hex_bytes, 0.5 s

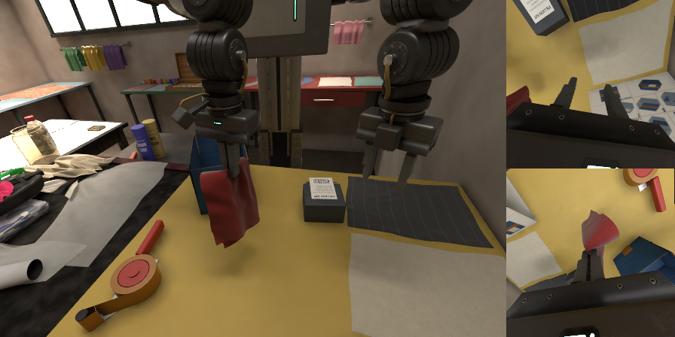R -65 257 397, -3 100 -3, -88 -1 47, 3. L 225 275 365, 1 100 -1, 69 -1 -72, 50. Base. Camera 1366, -4 54 84, 100 8 0

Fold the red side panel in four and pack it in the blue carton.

917A4862B7D888DAF4F518008008008008008008BA800800800
